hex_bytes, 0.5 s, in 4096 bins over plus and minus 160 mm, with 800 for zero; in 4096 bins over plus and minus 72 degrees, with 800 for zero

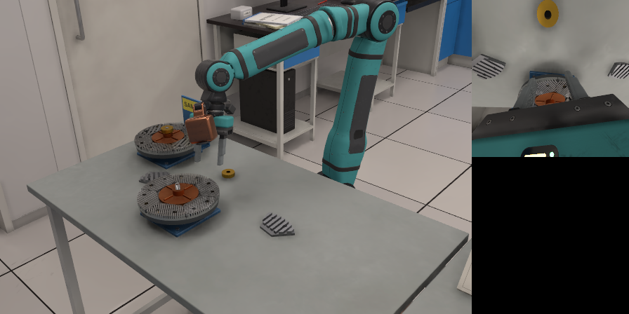R -100 656 1247, -11 95 -28, 94 1 -35, 56. Camera 753, -2 46 89, 100 4 0

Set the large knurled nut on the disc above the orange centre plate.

BBF8C68B67F998D7EA7E8
